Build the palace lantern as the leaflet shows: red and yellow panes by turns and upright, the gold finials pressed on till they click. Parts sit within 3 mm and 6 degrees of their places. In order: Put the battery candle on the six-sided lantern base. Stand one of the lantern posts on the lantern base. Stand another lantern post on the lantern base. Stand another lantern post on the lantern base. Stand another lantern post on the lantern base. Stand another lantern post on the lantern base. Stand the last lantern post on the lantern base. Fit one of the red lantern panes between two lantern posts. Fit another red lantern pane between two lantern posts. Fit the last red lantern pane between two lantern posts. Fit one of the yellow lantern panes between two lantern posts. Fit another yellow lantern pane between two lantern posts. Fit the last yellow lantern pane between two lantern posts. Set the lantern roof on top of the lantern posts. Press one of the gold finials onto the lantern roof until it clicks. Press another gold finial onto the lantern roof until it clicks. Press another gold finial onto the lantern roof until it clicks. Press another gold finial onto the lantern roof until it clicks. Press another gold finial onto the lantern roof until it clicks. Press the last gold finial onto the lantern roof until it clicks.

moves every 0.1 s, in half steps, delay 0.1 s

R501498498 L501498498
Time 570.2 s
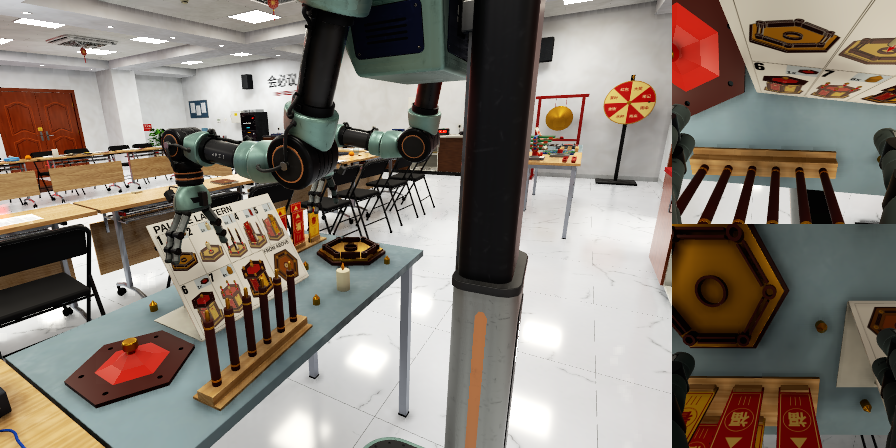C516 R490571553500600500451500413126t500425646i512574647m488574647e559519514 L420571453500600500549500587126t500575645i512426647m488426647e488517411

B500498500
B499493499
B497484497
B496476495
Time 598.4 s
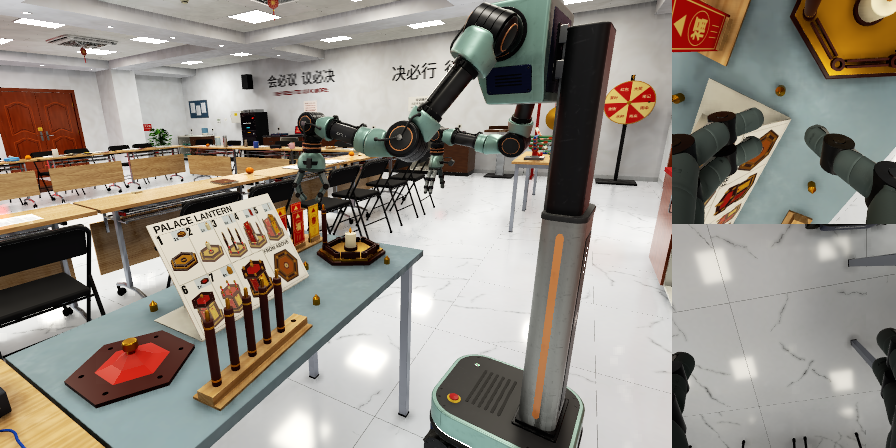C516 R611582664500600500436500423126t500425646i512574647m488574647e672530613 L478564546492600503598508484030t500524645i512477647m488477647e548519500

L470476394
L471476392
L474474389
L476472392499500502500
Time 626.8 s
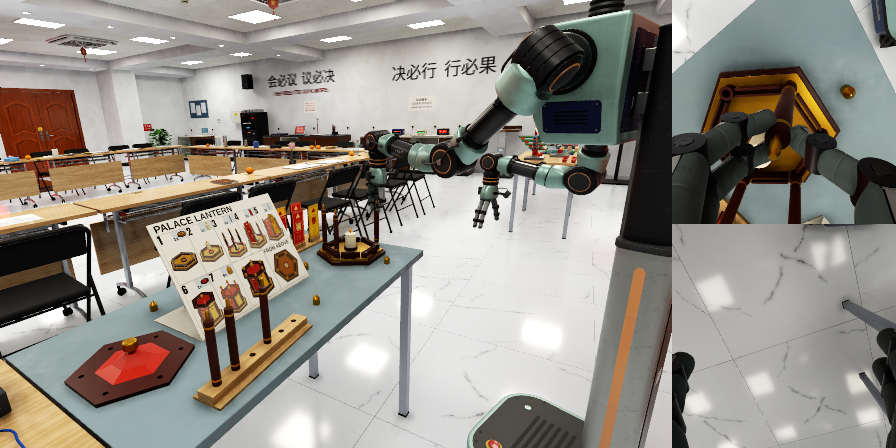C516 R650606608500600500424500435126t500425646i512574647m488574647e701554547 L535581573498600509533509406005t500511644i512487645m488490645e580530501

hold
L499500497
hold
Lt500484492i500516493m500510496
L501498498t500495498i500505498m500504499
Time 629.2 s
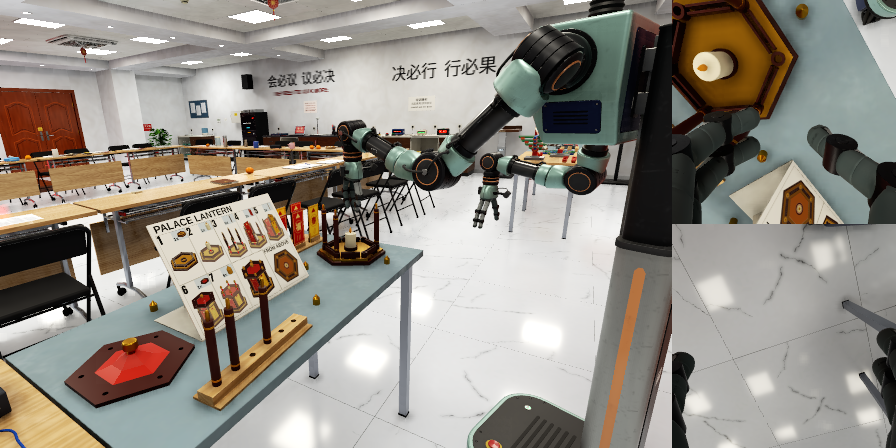C516 R650606608500600500424500435126t500425646i512574647m488574647e701554547 L512571542500600508532507405034t500526645i512475647m488475646e564536481

L438504401500502500500
L440506400499502502500
L442504400
L443504398498502499500
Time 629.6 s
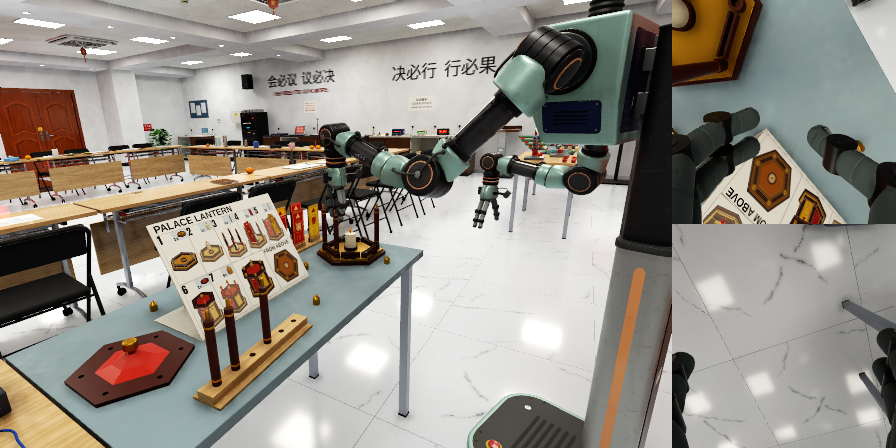C516 R649606608500600500424500435126t500425646i512574647m488574647e701554547 L499573522501600507530507405034t500526645i512475647m488475646e555537465

L444502397
L446502395498502499500
L450500397
L449500394
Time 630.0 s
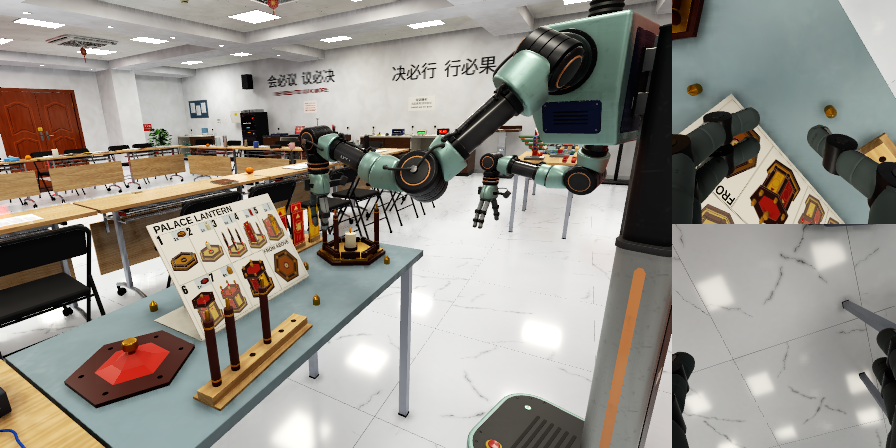C516 R649606608500600500424500435126t500425646i512574647m488574647e701554548 L488574501501600506529506404034t500526645i512475647m488475646e547533448

L451498393498500499500
L455498395
L457496395
L460496392498498499500
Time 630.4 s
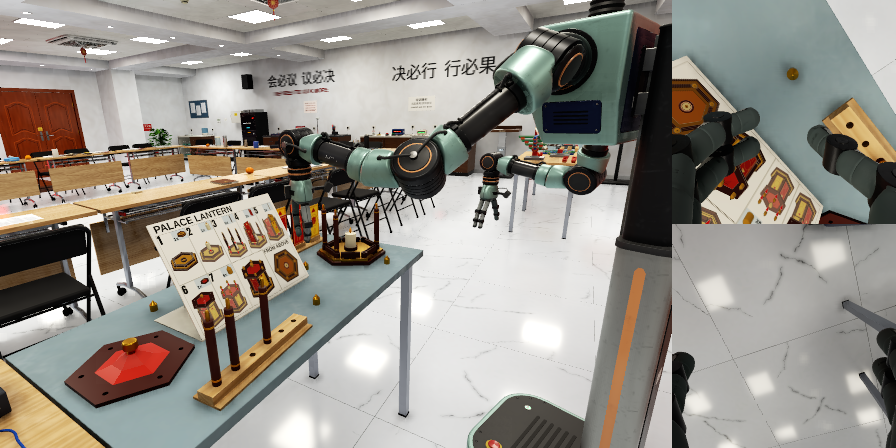C516 R649606608500600500424500435126t500425646i512574647m488574647e701554548 L478574479502600505528505404034t500526645i512475647m488475646e543527433

L463496391
L464496389500498500500
L467494391502496501500
L468494389499496502500
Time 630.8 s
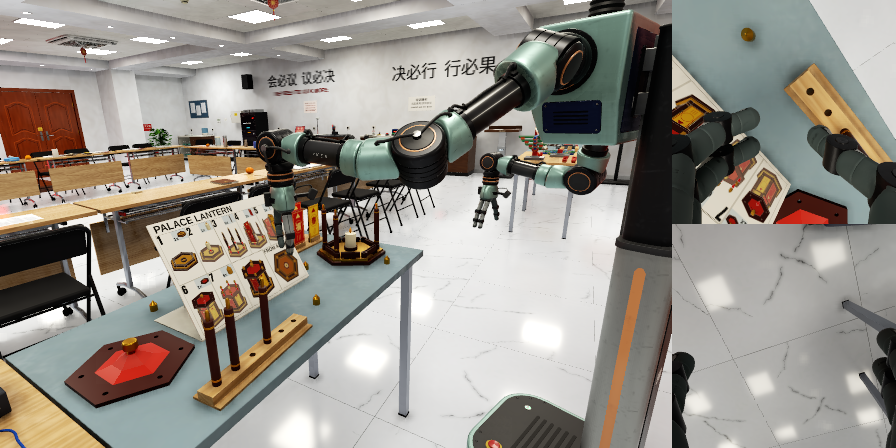C516 R649606608500600500424500435126t500425646i512574647m488574647e701554548 L469574457502600505529504405034t500526645i512475647m488475646e540518420

L470498390499496504500
L473500399500496504500
L479504417502496505500
L486506443502496505500
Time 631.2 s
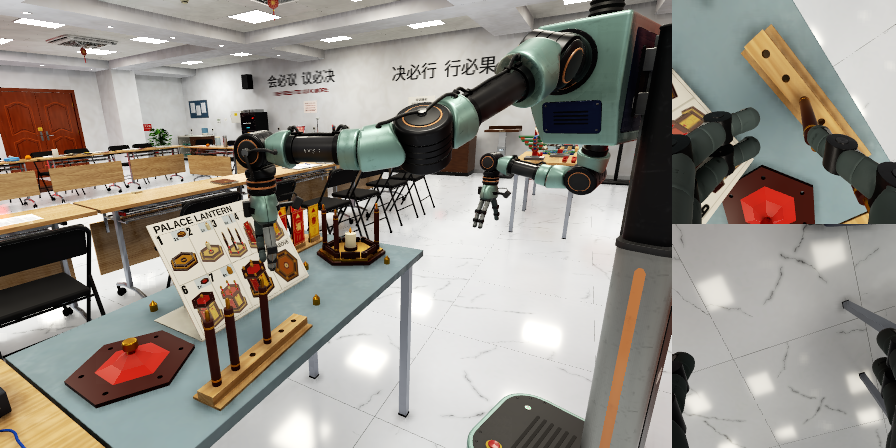C516 R649606608500600500424500435126t500425646i512574647m488574647e701554548 L463574435500600505532505406034t500526645i512475647m488475646e540510412

L493504469500498504500
L499500491
hold
hold
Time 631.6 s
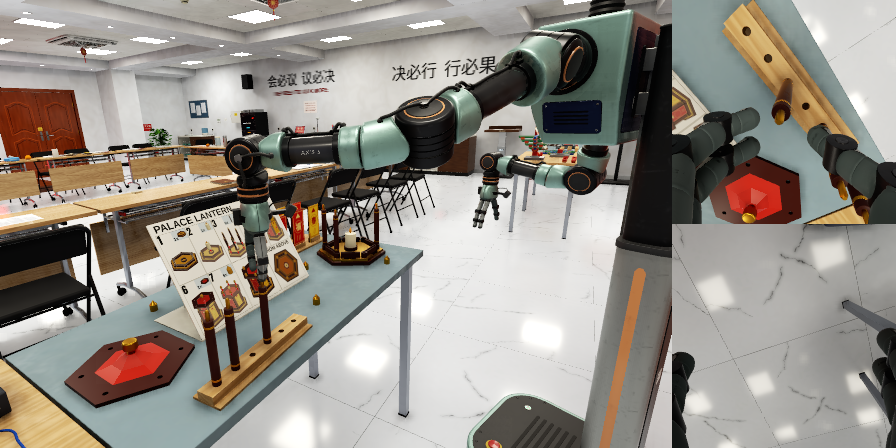C516 R649606608500600500424500435126t500425646i512574647m488574647e701554548 L460575427498600506534507406034t500526645i512475647m488475646e540509410

hold
hold
L506496500
L507496503
hold
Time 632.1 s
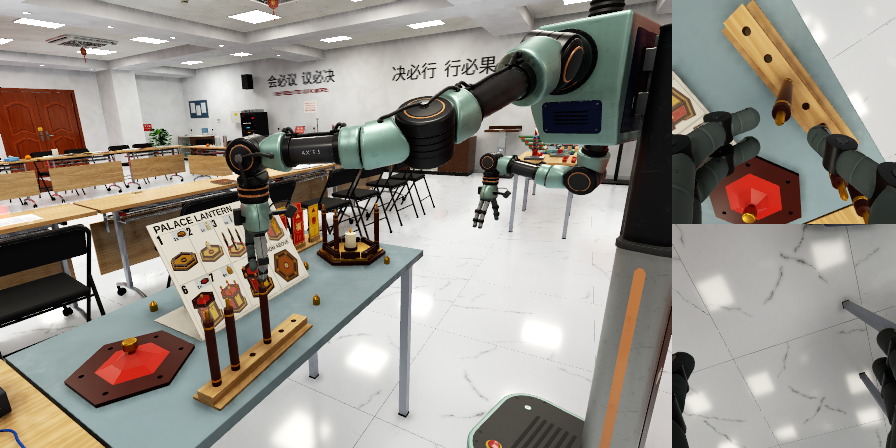C516 R649606608500600500424500435126t500425646i512574647m488574647e701554548 L460575427498600506534507406034t500526645i512475647m488475646e540509410

hold
hold
L500526500t500496500i500505500m500504500
L500552500
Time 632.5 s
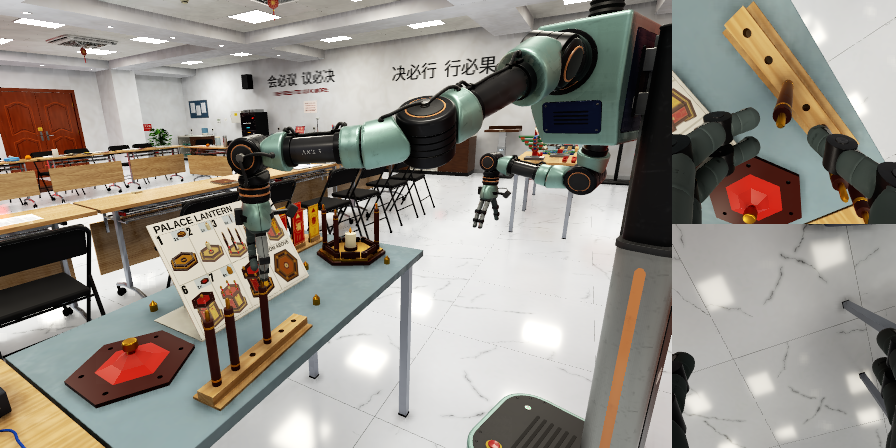C516 R649606608500600500424500435126t500425646i512574647m488574647e701554548 L461575428498600506534507406034t500526645i512475647m488475646e540508409

L501560503t500496500i500506499m500504500
L502542501t500499500i500501499m500501500
L504522500t500494498i500505498m500504499
L504506500t500498500i500501500m500503500
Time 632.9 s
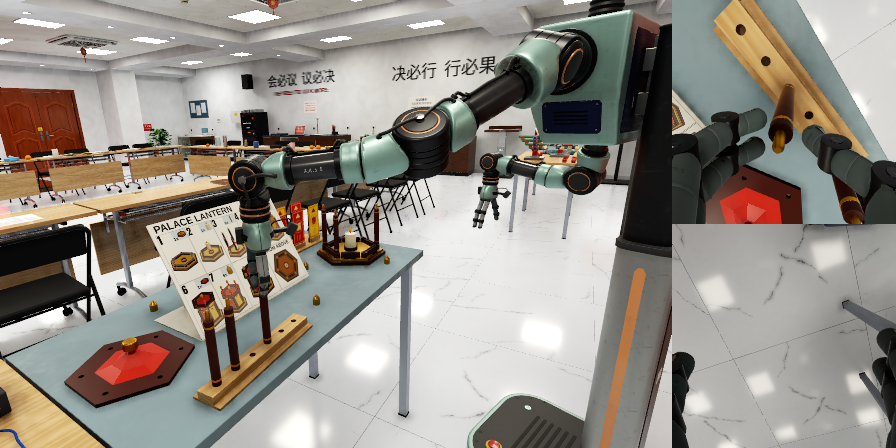C516 R649606608500600500424500435126t500425646i512574647m488574647e701554548 L460585428498600506534507406025t500522645i512480646m488479646e540514415

Lt500493498i500505499m500506499
Lt500485494i500512496m500512496
Lt500498500i500502500m500502500
Lt500506503i500496502m500497502
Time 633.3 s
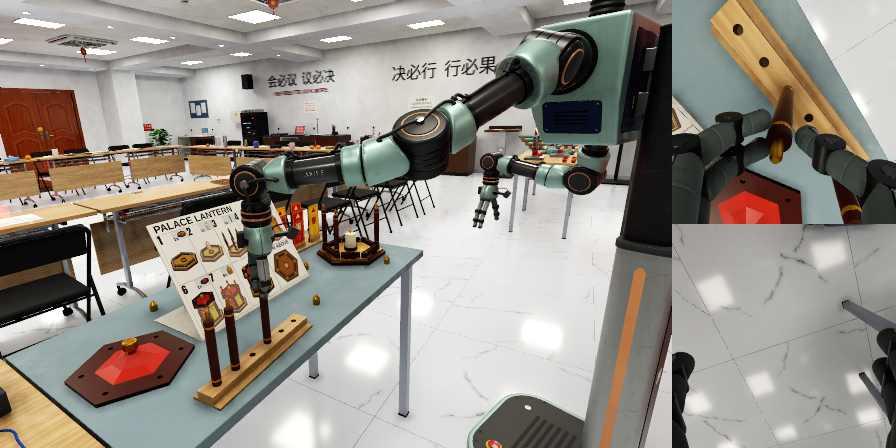C516 R649606608500600500424500435126t500425646i512574647m488574647e701554548 L460587428498600506534507406012t500514643i512485645m488485645e540514416

L503496499t500509504i500494503m500494503
Lm500496501
L501496498t500502500i500499500
hold
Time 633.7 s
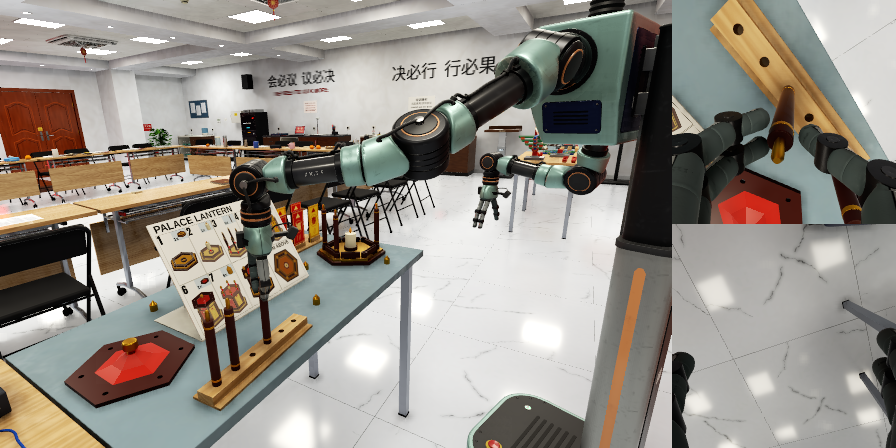C516 R649606608500600500424500435126t500425646i512574647m488574647e701554548 L460587428498600506534507406022t500520646i512481647m488482647e540514416

hold
L504496500t500499500
L504498500t500495500i500505500m500505500
hold
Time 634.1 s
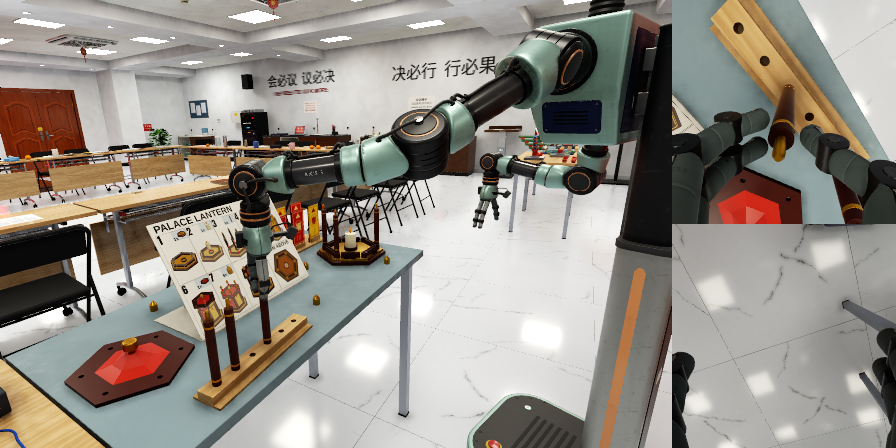C516 R649606608500600500424500435126t500425646i512574647m488574647e701554548 L460587428498600506534507406022t500520645i512482646m488481647e540514416

L504500500t500495500m500505500
Lm500502500
Lt500493497i500506498m500506498
Lt500483493i500513495m500513495
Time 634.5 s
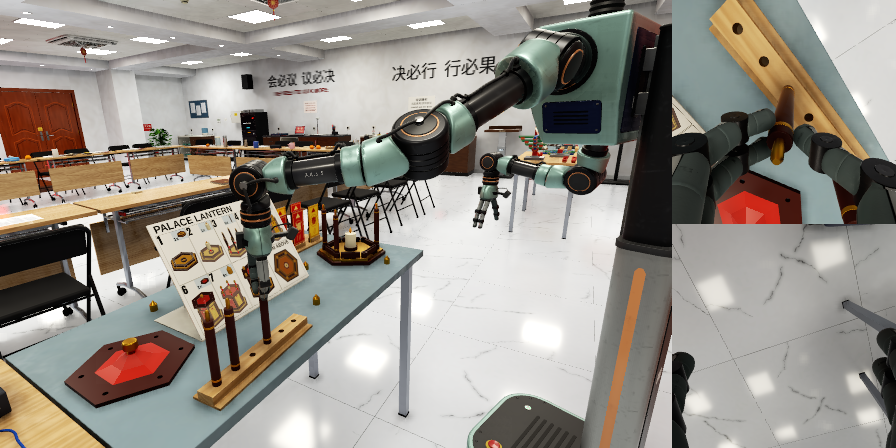C516 R649606608500600500424500435126t500425646i512574647m488574647e701554548 L460587428498600506534507406012t500515645i512486647m488486647e540514416

L504486500t500479489i500517492m500517492
L504468500i500517493
L505458504t500480489i500518492m500516493
L506462513498500499500t500480490
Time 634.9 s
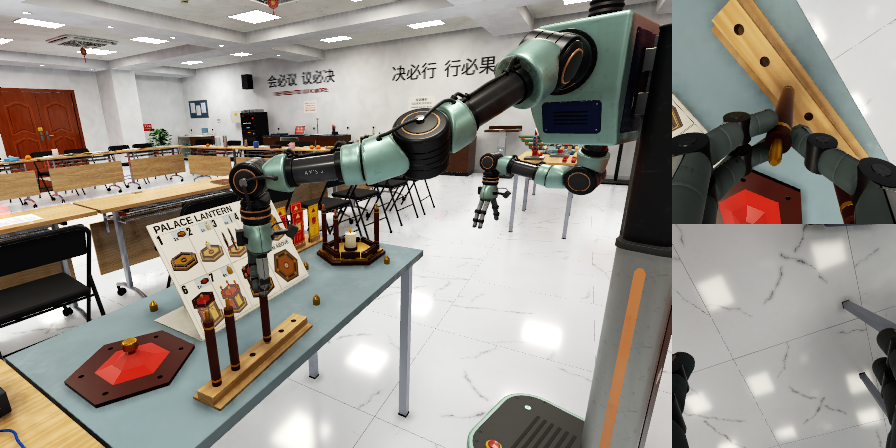C516 R649606608500600500424500435126t500425646i512574647m488574647e701554548 L460585428498600506533507406006t500512644i512488646m488489645e540513415

L511470537499502497500i500518492
L520476570500504496500t500479489m500517493
L529482597498504495500i500518492
L534488610497504497500i500519491m500517492
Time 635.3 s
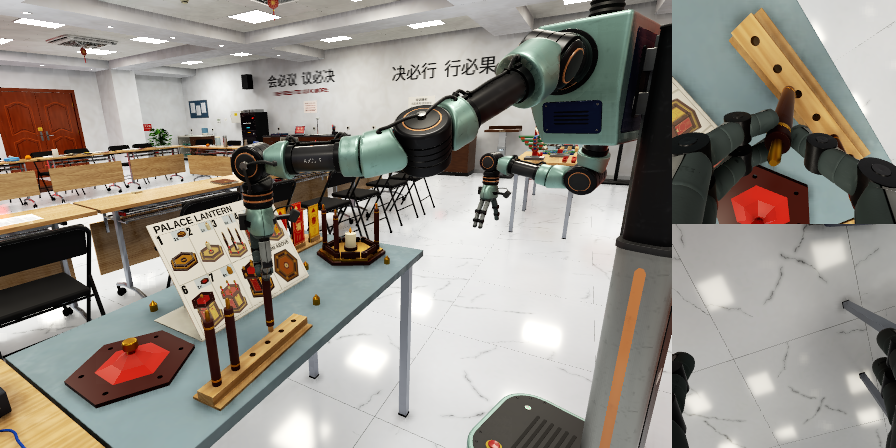C516 R649606608500600500424500435126t500425646i512574647m488574647e701554548 L462579435499600505532505406006t500511644i512488646m488489645e540513414

L539492610t500478488m500518492
L542496607501502498500
L544496607501504498500
L546496608
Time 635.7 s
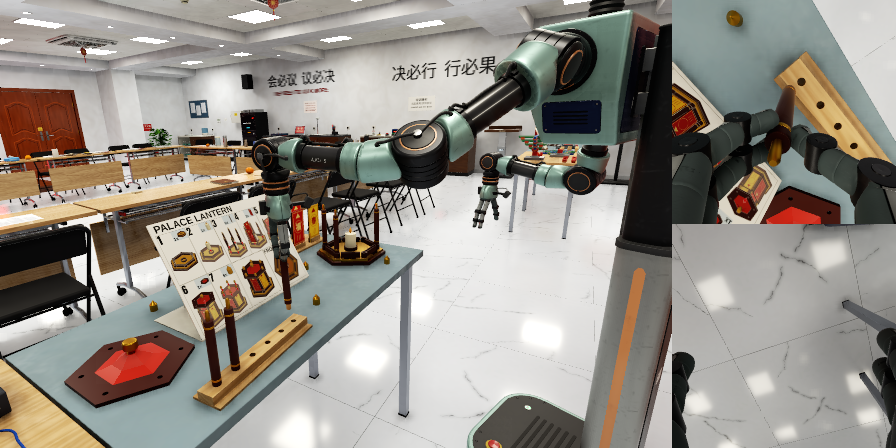C516 R649606608500600500424500435126t500425646i512574647m488574647e701554548 L469578458501600504530503405006t500511644i512488646m488489646e541520422

L550494609
L551494606
L552494604
L554494603
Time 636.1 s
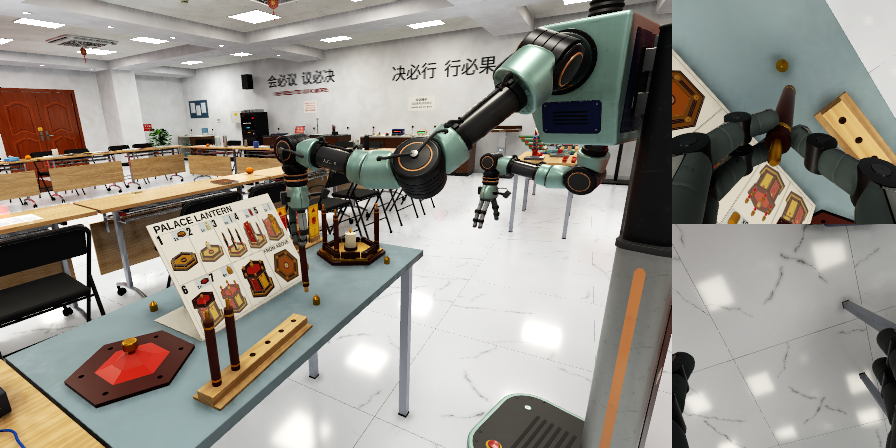C516 R649606608500600500424500435126t500425646i512574647m488574647e701554547 L478577480502600504529503404006t500511644i512488646m488489646e543528434

L556492603501500503500
L560492600
L560492599
L562492599502498501500
